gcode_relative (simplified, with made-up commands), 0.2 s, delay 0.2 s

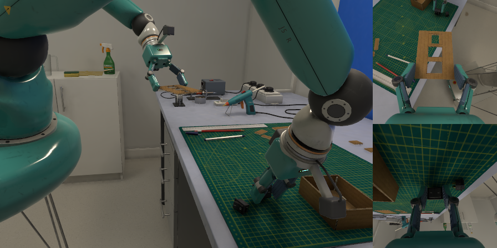R 301 -563 31, 29 39 -88, -80 60 0, 33. L 445 -224 174, -25 -66 -71, -94 35 1, 80. Camera -141 -675 299, 79 53 -30, 56 -83 2

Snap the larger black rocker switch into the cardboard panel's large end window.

T1 G91 G1 X2.7 Y5.8 Z13.9 A0.0 B0.0 C0.0 S26.3
T2 G91 G1 X0.0 Y0.0 Z0.0 A0.0 B0.0 C0.0 S74.0
